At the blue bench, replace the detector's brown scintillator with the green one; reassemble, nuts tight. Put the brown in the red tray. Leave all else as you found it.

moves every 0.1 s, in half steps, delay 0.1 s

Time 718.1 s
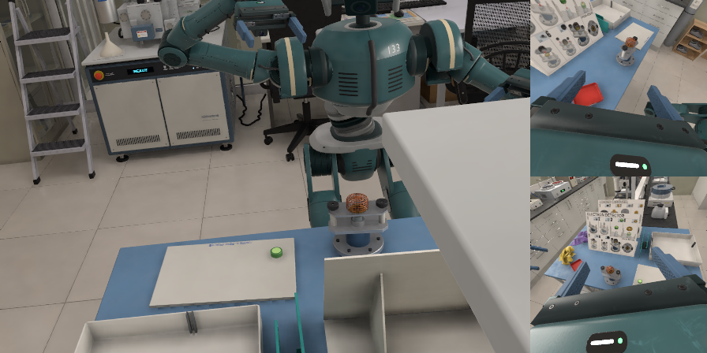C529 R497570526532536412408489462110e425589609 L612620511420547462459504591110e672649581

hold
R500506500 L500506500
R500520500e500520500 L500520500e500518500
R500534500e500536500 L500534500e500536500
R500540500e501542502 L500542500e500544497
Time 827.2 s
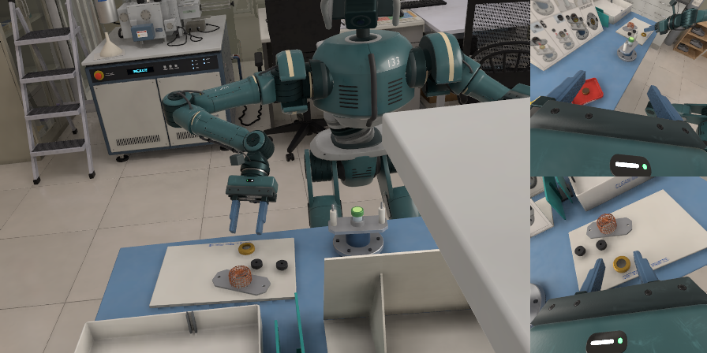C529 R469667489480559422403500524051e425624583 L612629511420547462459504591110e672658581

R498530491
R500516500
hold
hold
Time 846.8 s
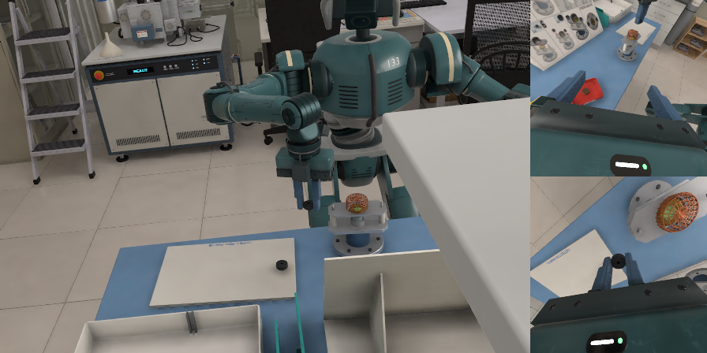C529 R507647483500600500598500479024e462608541 L612629511420547462459504591110e672658581

R550502518500434500500e519496491
R532512512500456500500e510496496
R515510505499478498500e503502497
hold
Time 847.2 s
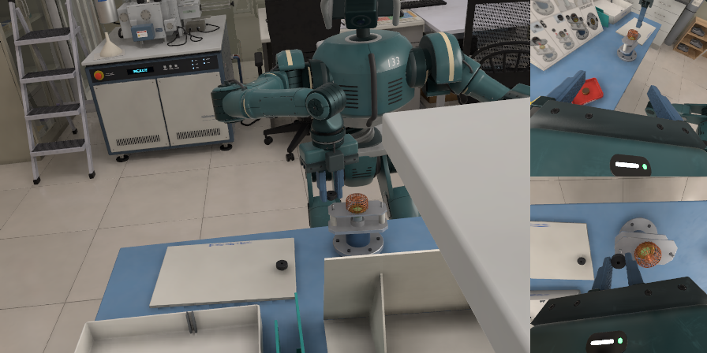C529 R518646487499600500596500528024e466606539 L612629511420547462459504591110e672658581

R500500500
hold
hold
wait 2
R498510501501498502500
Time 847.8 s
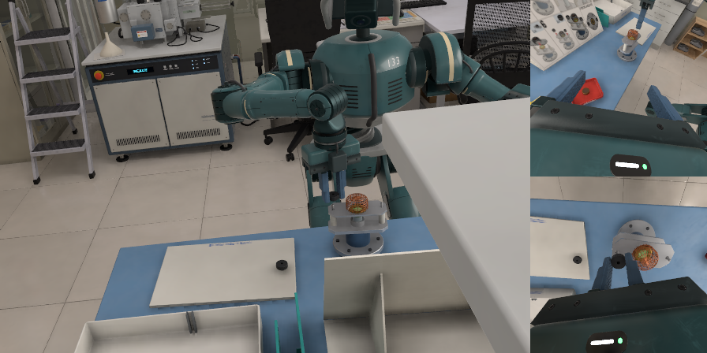C529 R519647487500600500595500530024e466607539 L612629511420547462459504591110e672658581

R495518504501494502500
R497516503
R498506501
hold
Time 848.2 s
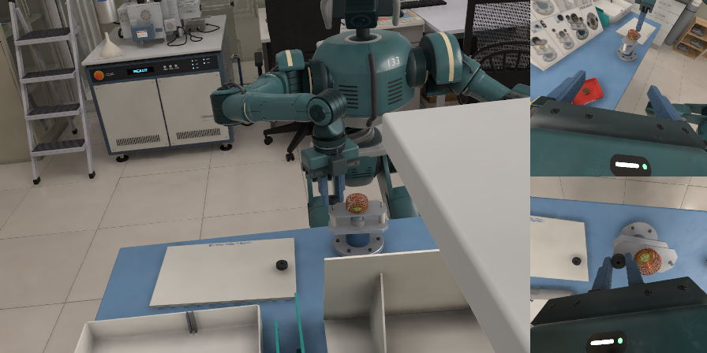C529 R518649488500600500594500533024e465608539 L612629511420547462459504591110e672658581

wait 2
R500502500
R500504500
R500508500
R500510500
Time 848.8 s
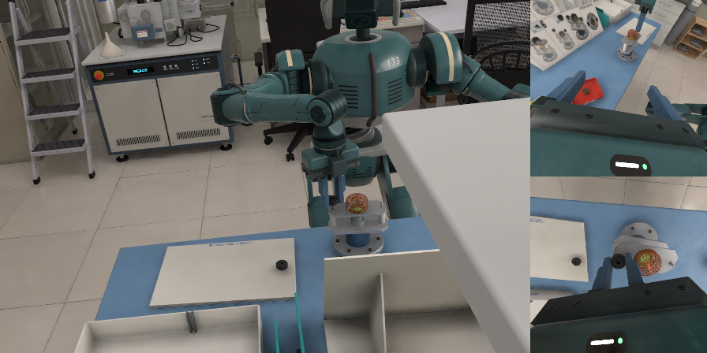C529 R518650488500600500594500533024e465608539 L612629511420547462459504591110e672658581

R500510500
R500508500
R500508500
R500508500
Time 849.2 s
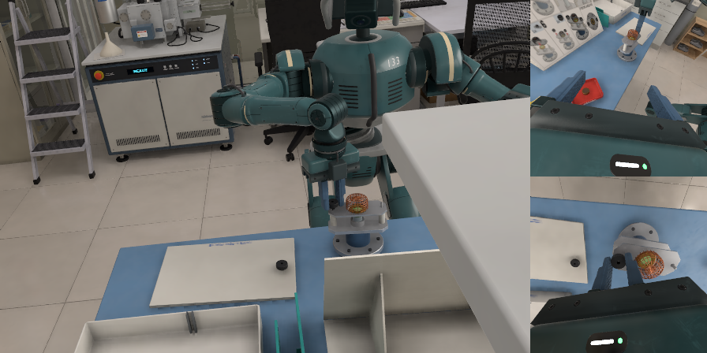C529 R518652488500600500594500533024e465609539 L612629511420547462459504591110e672658581

hold
hold
R498502501500514500500
R498502501500536500500
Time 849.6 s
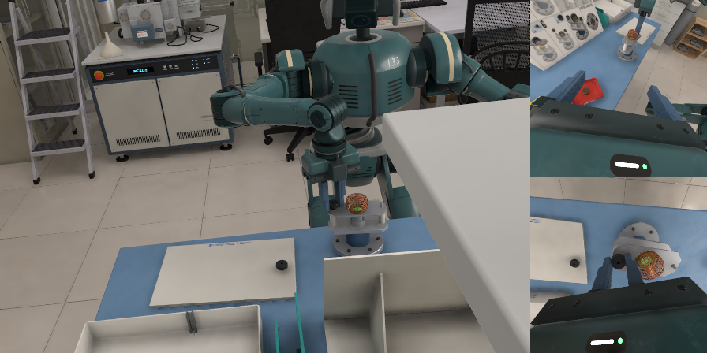C529 R519652488500600500595500532024e465610539 L612629511420547462459504591110e672658581

R498502501501570502500
R500504500501598502500
R500504500501614502500
R500504500501616502500
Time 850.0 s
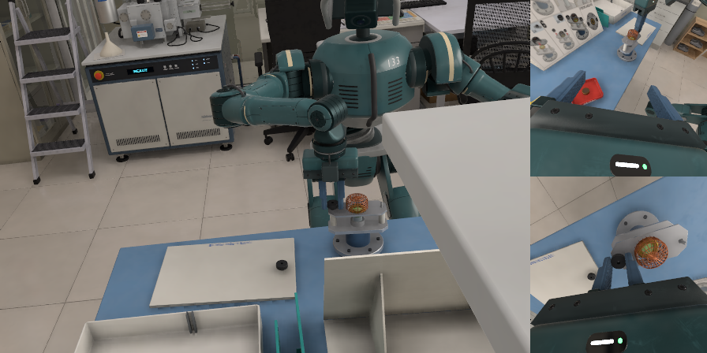C529 R518652488500600500597500478024e465609539 L612629511420547462459504591110e672658581

R500504500501618502500e500490503
R500504500501618502500
R500504500501618502500
R500504500501616502500
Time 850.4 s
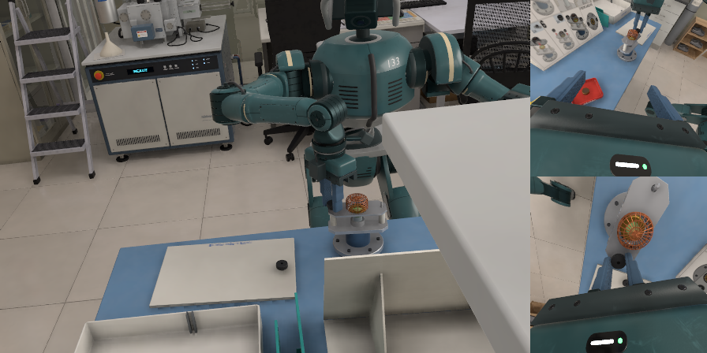C529 R518652488500600500547500412024e465608540 L612629511420547462459504591110e672658581

R500504500501616502500
R502504499501618502500
R502504499501618502500
R502504499501618502500e500490503
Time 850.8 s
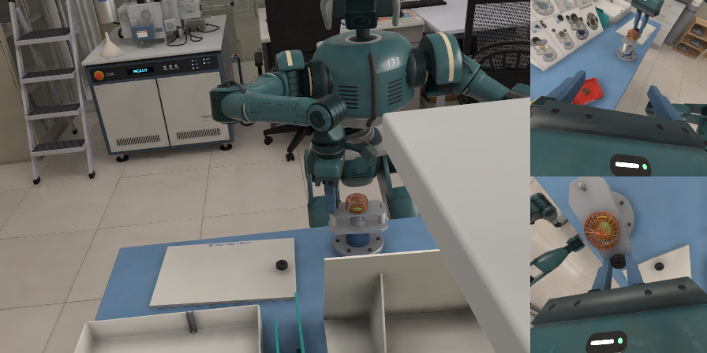C529 R518652488500600500465500406024e465607540 L612629511420547462459504591110e672658581

R502504499500616500500
R502504499500616500500
R500504497501618502500
R500504497501618502500
